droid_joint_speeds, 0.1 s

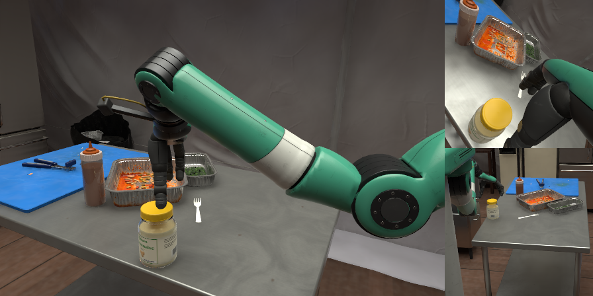R joints -15 47 74 -39 -108 63, 802 67 186, 1 0 -100, 43 -90 1, 119, tips 21 -14 152, 30 129 154, 6 130 154. Camera 430 576 450, 42 -87 -28, -90 -44 2

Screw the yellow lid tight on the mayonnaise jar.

[0.00, -0.04, 0.11, -0.02, -0.06, -0.04, 0.00, 0.000, 0.000, 0.000, 0.000, 0.000, 0.000, 0.000, 0.000, 0.000]
